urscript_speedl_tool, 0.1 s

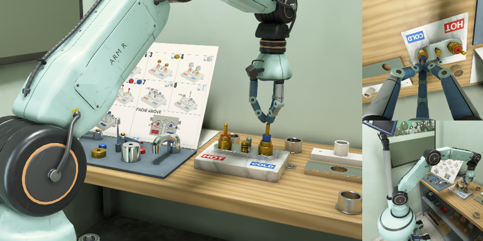R 209 265 1020, 0 100 -1, -36 1 93, 1, tips 0 -8 147, 7 4 148, -8 4 148. Base. Camera 387, 0 26 96, 100 -1 0

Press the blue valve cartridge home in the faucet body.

speedl(in_tool([0.000, 0.000, 0.010, 0.00, 0.00, 0.00]), a=5)
rq_move(255)
set_thumb([0.000, 0.056, -0.016])
set_index([-0.063, -0.041, -0.035])
set_middle([0.064, -0.042, -0.036])
set_base([0.000, 0.000, 0.00])
